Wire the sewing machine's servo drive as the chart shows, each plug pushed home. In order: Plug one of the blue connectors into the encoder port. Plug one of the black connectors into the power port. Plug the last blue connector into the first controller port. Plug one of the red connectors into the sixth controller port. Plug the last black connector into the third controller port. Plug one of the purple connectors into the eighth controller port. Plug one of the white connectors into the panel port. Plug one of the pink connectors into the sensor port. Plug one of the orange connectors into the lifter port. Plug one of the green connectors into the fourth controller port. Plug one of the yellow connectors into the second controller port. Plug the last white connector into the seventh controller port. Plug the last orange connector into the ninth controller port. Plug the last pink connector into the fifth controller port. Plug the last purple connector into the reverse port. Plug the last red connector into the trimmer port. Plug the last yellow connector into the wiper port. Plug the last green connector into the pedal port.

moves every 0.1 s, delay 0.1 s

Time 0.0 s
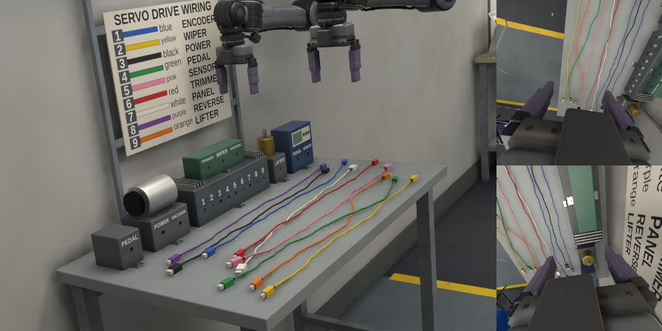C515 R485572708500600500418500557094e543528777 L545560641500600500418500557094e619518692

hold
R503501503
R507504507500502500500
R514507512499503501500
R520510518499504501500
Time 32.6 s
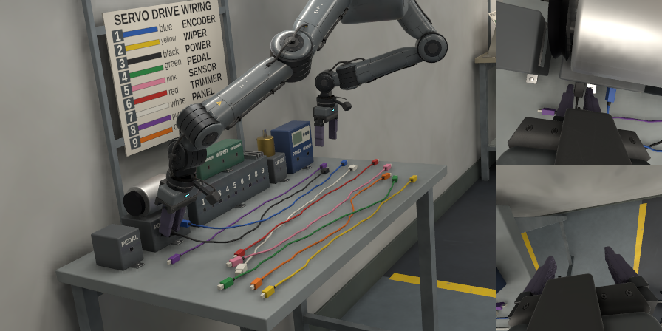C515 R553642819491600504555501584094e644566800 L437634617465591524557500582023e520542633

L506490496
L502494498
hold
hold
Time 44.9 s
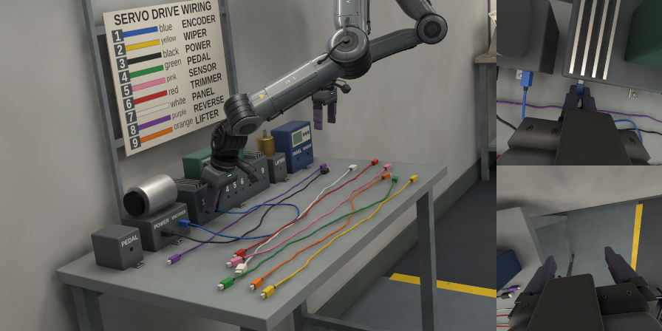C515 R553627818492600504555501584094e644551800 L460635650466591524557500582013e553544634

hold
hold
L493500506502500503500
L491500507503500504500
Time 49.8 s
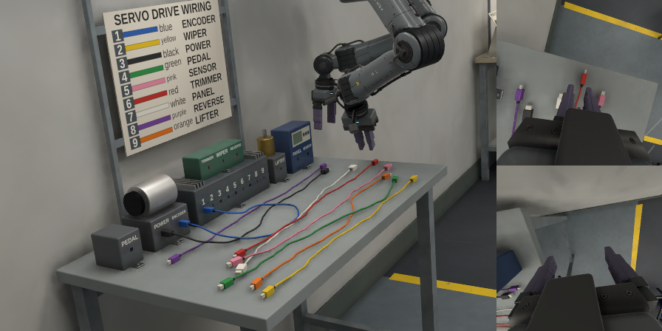C515 R553627819492600504555501584094e644551800 L578631743522591536586500448022e596547647

L508508506
L505505503
L503502501
hold
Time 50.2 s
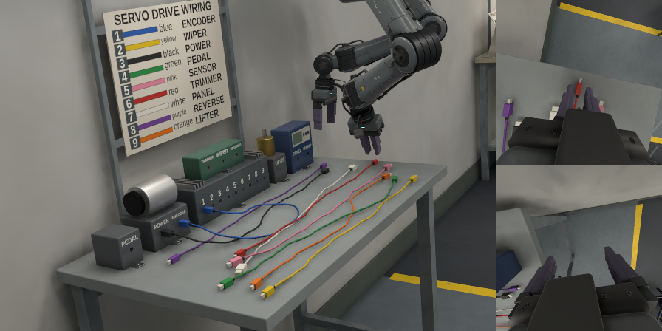C515 R553627819492600504555501584094e644551800 L583636747523591536584500446022e596549650

hold
hold
L499506500500502500500
L499512501500503500500
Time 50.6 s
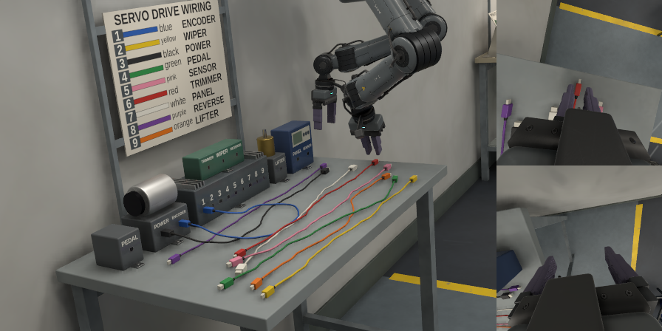C515 R553627819492600504555501584094e644551800 L583636747523591535584500446022e596548650

L499514502500502500500
L500513501500502500500
L501511499
L500508500
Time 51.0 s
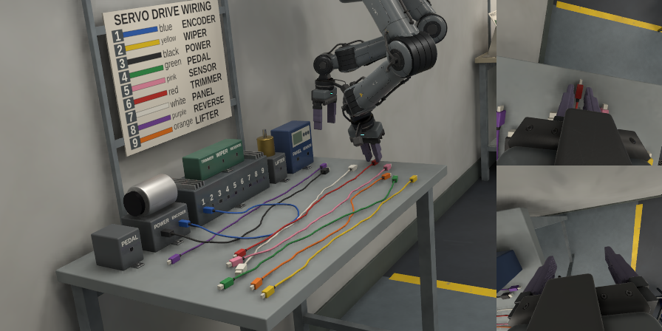C515 R553627819492600504555501584094e644551800 L583642747524591535582500443022e593551652

hold
hold
L500500499500500500478
hold
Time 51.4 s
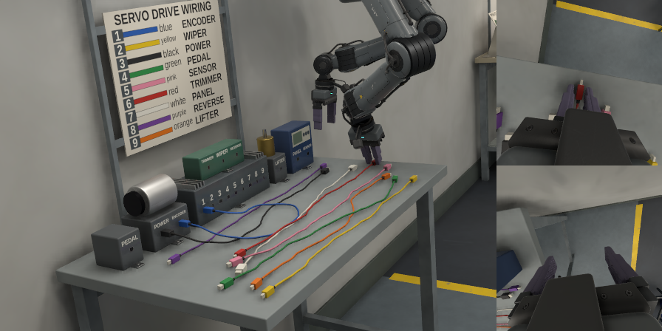C515 R553627819492600504555501584094e644551800 L583643747524591535582500443022e593551653

hold
hold
hold
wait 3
L498493498
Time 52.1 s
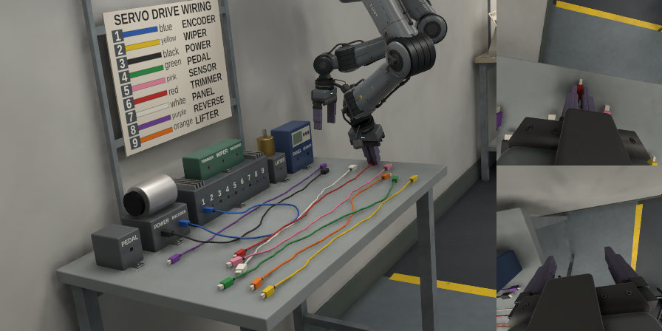C515 R553627819492600504555501584094e644551800 L583643747524591535582500443011e593551653

L495486496500499500500e505495495
L489483494500494500500
L485483492500489500500
L482486489500485500500
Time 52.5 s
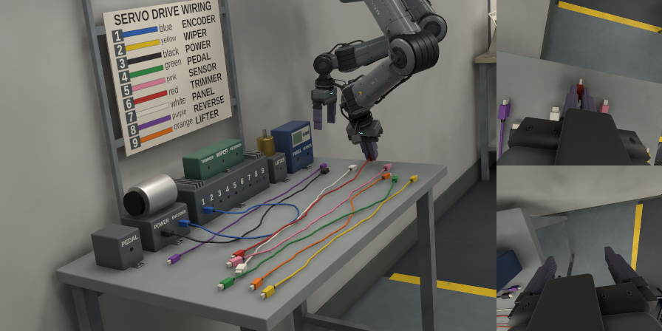C515 R553627819492600504555501584094e644551800 L580638745523591536584500446011e595549650

L479491487500483500500
L479496487500482500500
L479498488500482500500
L480498488500482500500
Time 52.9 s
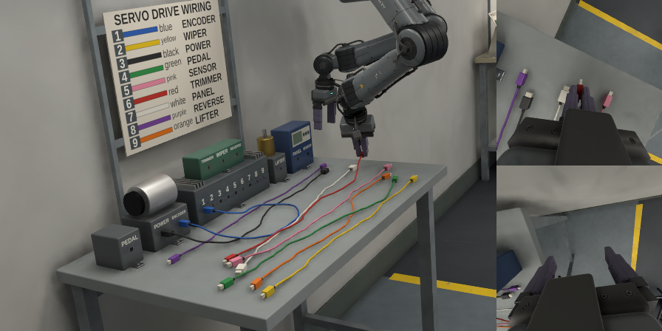C515 R553627819491600504555501584094e644551800 L572634739513591540595500469011e599544645

L481499488500482501500
L482499488500482501500e514490498
L483500488500482500500e514491500
L483500488500482500500e512492501
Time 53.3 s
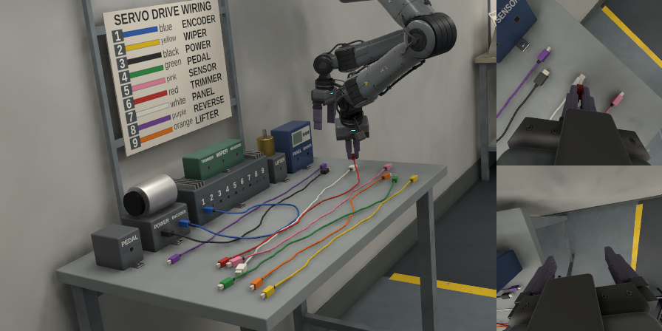C515 R553627819492600504555501584094e644551800 L564633733502591542600500496011e604540643

L482500489500483500500e512493502
L482500488500482500500e512494503
L482500488500482501500
L483500488500482501500
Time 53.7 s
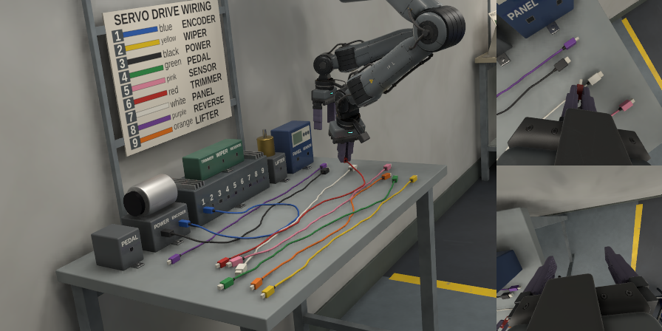C515 R553627819492600504555501584094e644551800 L556633728490591541597499524011e609536644

L482500488500482500500
L482500487499482500500
L481500487499482500500
L481500486500483500500
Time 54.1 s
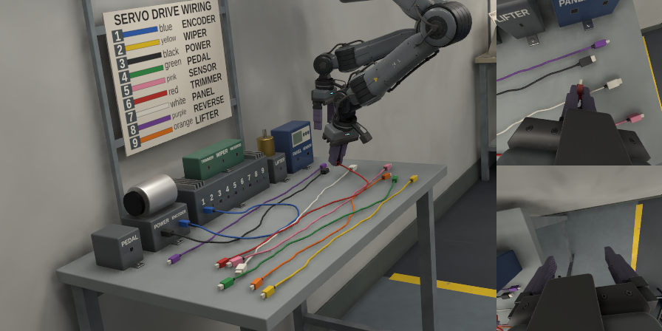C515 R553627819491600504555501584094e644551800 L548633722479591537587500550011e614535647

L480500485500483500500
L478500484500482500500
L477500483500482500500
L472500479500486501500
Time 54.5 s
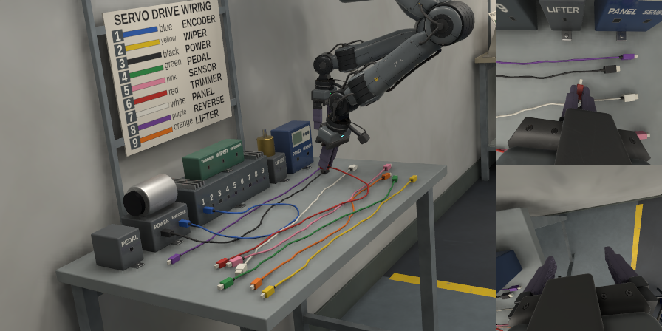C515 R553627819492600504555501584094e644551800 L540633714470591530570500572011e616535651

L466500475500490501500
L461499471500495500500
L459499470
L458500469
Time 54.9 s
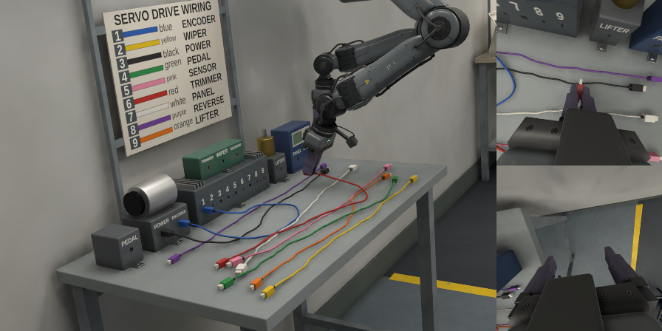C515 R553627819492600504555501584094e644551800 L526633703465590524557500582011e612538650

L458500470
L456501473
L456501478
L461502486
